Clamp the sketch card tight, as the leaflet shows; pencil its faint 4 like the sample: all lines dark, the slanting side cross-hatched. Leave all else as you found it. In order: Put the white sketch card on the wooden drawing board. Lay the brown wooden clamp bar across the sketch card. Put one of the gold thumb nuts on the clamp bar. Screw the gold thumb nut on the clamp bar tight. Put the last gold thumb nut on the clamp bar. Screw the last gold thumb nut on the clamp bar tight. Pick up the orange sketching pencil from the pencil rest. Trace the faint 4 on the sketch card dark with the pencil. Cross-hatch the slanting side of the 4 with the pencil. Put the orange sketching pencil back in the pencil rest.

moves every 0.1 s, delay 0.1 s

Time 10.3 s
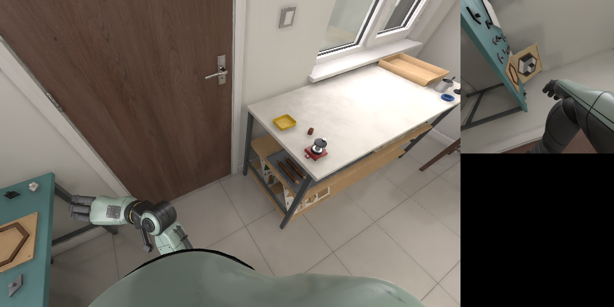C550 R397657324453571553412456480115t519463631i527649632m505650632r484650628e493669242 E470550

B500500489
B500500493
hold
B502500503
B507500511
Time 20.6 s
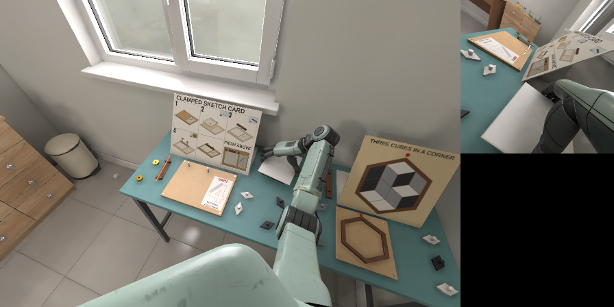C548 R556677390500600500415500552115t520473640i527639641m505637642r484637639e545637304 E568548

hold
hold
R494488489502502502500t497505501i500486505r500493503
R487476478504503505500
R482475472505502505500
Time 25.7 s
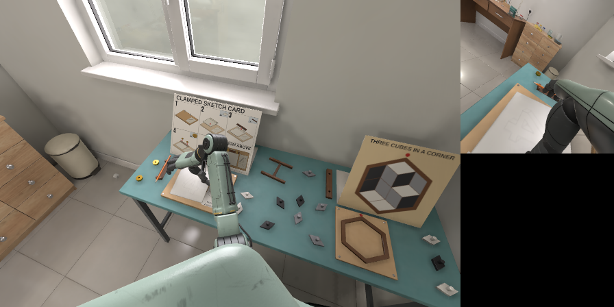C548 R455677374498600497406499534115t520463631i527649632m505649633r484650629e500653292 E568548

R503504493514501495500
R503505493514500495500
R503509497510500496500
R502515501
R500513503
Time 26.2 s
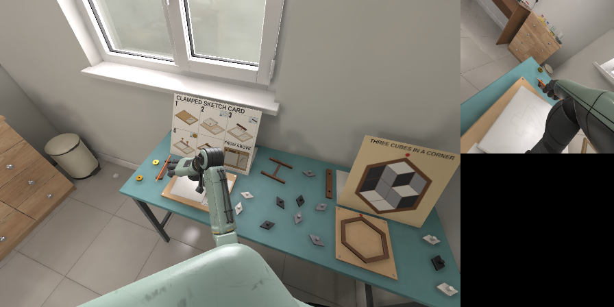C548 R457680373506598519406500535115t519463630i527649632m505649633r484651628e500660280 E568548

R500508502
R500503500
hold
hold
Rt501499499i500498502m500498502r500497502
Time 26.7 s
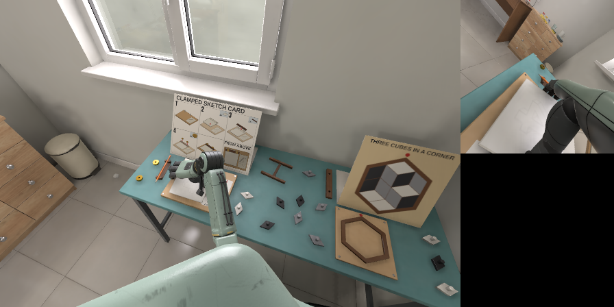C548 R457684373507598519406500535115t519463630i527649632m505649633r484651628e500661280 E568548

Ri500494505m500494505r500494505
Ri500491508m500491508r500491508
Rt500499499i500490508m500489508r500490508
Ri500489508m500489508r500489508
Ri500492505m500495503
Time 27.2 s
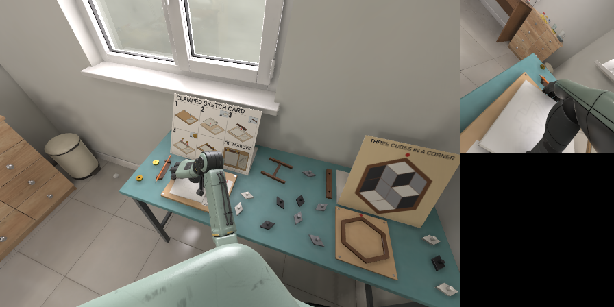C548 R457684373507598519406500534115t519462629i527642639m505641640r484641636e500661280 E568548

Rt500503502i500498500m500500499r500497502
Rt501506505i500496501m500498500r500497502
Rm500498500r500499500
hold
Rr500498501
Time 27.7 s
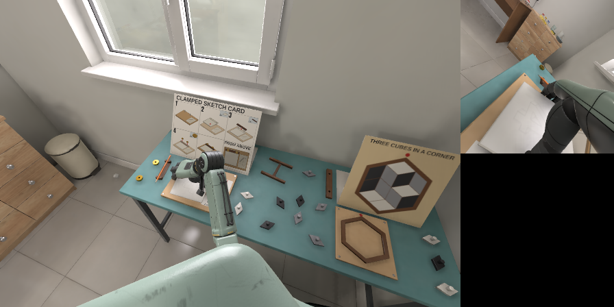C548 R457683374506598520406499534115t520464631i527638641m505637643r484636640e500661280 E568548

Rr500498501
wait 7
R501502500
R500501500
R500501500
hold
hold
hold
hold
R499501501500501500500
R497501502t499503502
R496501503500501500500
R496501504500502500500
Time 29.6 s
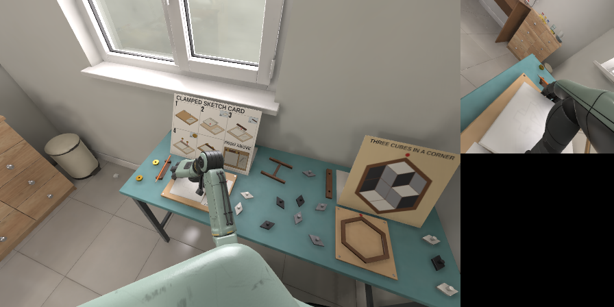C548 R456683374506598519406499535115t520464632i527637642m505636643r484636640e500660280 E568548

R496501504
R496501504500501500500
R498501503500501500500
R499502501r500498501
Rt500502502i500498501
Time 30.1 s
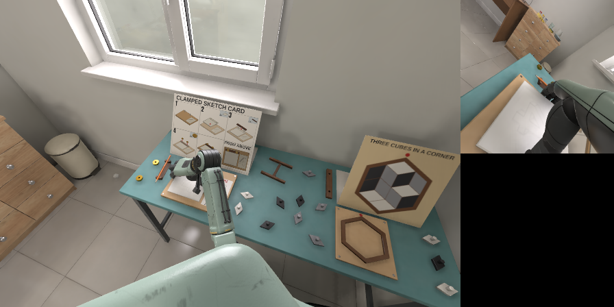C548 R454683376506598519407499537115t519467634i527635643m505636643r484635641e499660281 E568548

Rt500503502i500497501m500499500
Rr500498501
Rt501503502i501496501
Rt500503502m500499501
Rt500503502i500496502m500498501r500498501
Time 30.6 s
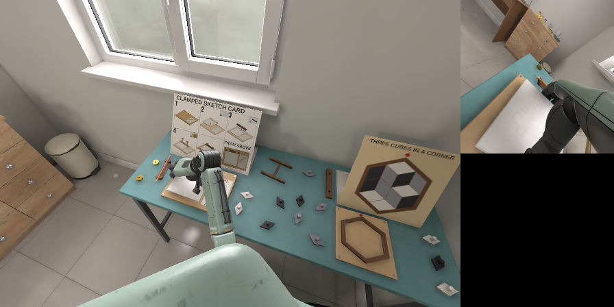C548 R454683376506598519407498537115t519470636i527634643m505635643r484633642e499660281 E568548

Rt500503502i500495502
Rt500504502
Rt500499499i501500499m500504498r500503497
Rt500493494i501510493m500512492r500509494
Rt499490493i501515490m500511492r500520486
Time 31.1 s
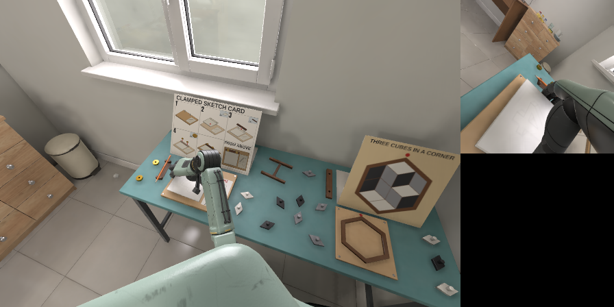C548 R454683376506598519407499537115t519473639i527634643m505634643r484634641e499660281 E568548

Rt500490492i500514490m500512491r500514489
Rr500508492
R500499500
hold
hold
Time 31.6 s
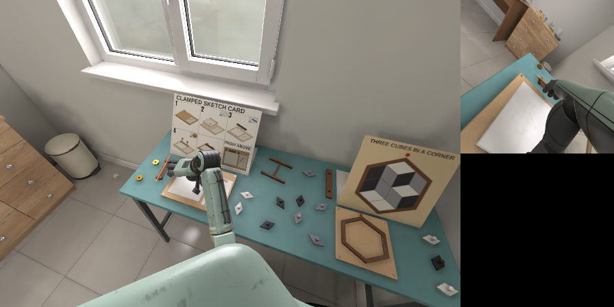C548 R454684376507598519407499537115t519461630i527650631m505650632r484651628e499660281 E568548

hold
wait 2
R500493500
R500484500
R500471500
R500464500
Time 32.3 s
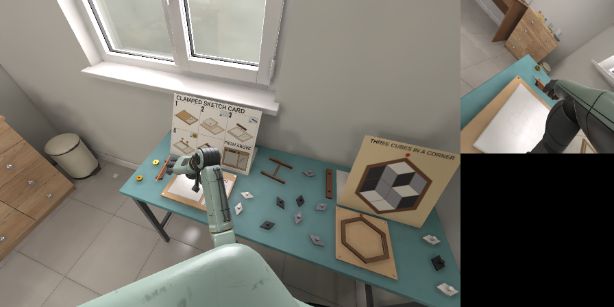C548 R454679375507598519407499537115t519461630i527650631m505650632r484651627e499659282 E568548

R500475500
hold
R501500500
hold
R500500500
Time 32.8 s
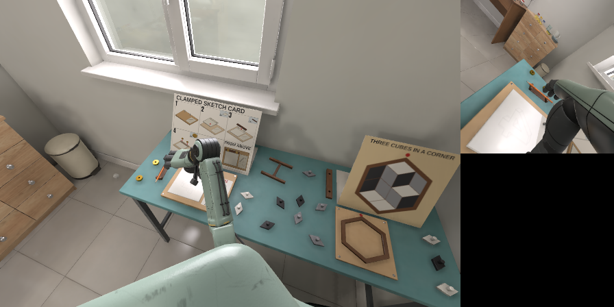C548 R454670376507598519407499537115t519461630i527650631m505650632r484651627e498657286 E568548

hold
Rt500501501i500499501
Rt500506506i501494507m501497503r500489505
Rt502513512i503487513m502489510r499448509
Rt500519515i503480515m502481515r501409483
Rt500518511i502480511m502486511r502417457
Rt502513506m501486508r501454450
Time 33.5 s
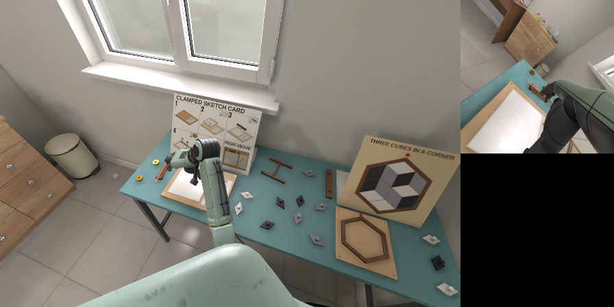C548 R454670376507598519407499537115t520474641i530639643m507640642r485594634e498657286 E568548

Rt500507502r501487468
Rt499503501r502498487
Rr501500494
hold
hold
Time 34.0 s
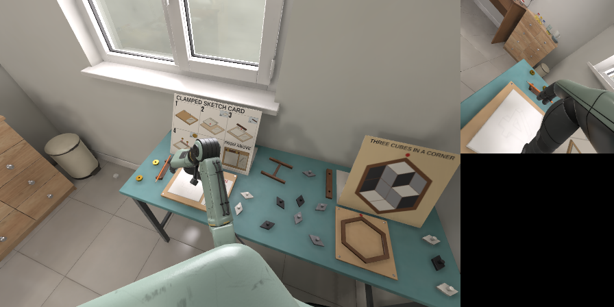C548 R454670376507598519407499537115t520487647i530626649m508626650r487549581e498657286 E568548

hold
R524495500505514504500t500503501i500493501m500496500
R548491500510528508500t500507501i500489501m500493500
R558491498511532511500t500509501i500488501m500490500
R558494499511532512500t500510500i501490500m500489500
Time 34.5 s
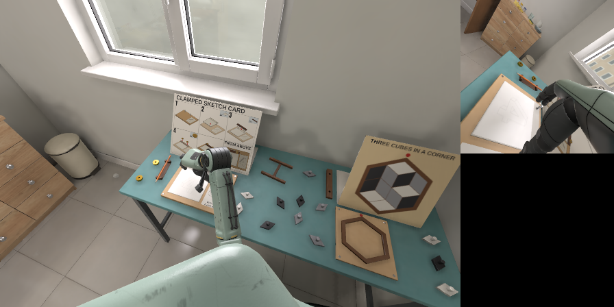C548 R467668376505596526421488560107t519492649i530616650m508621650r487549580e502661278 E568548

R557497500510533512500t500510500i501490500m500489500
R557498501509533512500t500511500i500490500m500489500
R559498501508533512500t500511500i500489500m500490500
R560498500506533512500t500511500i500489500m500489500
R560499501505533512500t500511500i500489500m500489500
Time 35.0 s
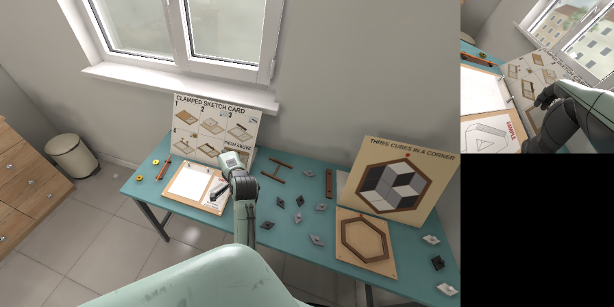C548 R499666376502592539476462589073t520509649i531599650m508603650r487549580e509668256 E568548

R559500501504533513500t500510500i500490500m500489500
R559500501503533513500t500510500i500490500m500489500
R560500502502534512500t500509500i500494500m500489500
R559501502501534512500t500508500i500496500m500495500
R559502502500534512500t500503500m500496500
